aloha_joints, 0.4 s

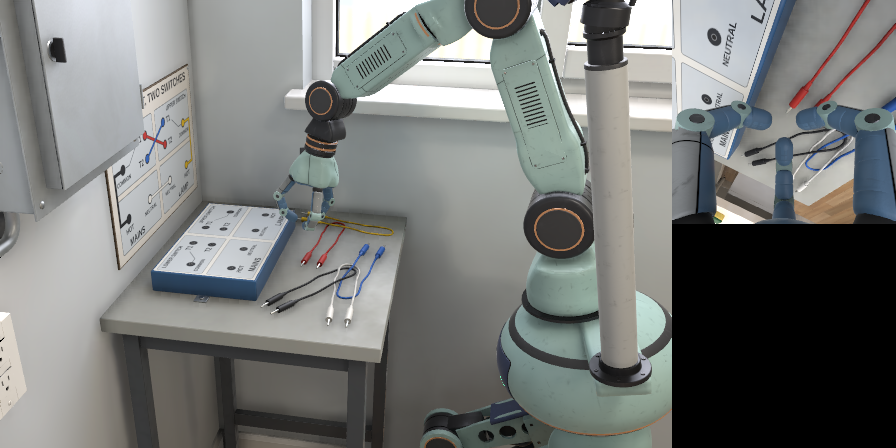R joints 12 4 114 15 41 162, 437 -58 879, 20 9 -98, -98 9 -19, 26, tips 0 -21 133, 19 10 132, -18 11 133. Torso joints 122. Base. Camera 167 1156 1465, 15 -89 -43, -99 -17 1
[0.210, 0.074, 1.987, 0.266, 0.715, 2.831, 0.19, 0.000, -0.021, 0.133, 0.019, 0.010, 0.132, -0.018, 0.011, 0.133, 0.122, 0.000, 0.000, 0.000]

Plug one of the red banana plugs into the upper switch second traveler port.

[0.212, 0.053, 1.984, 0.263, 0.735, 2.834, 0.19, 0.000, -0.021, 0.133, 0.018, 0.011, 0.133, -0.018, 0.011, 0.133, 0.108, 0.000, 0.000, 0.000]
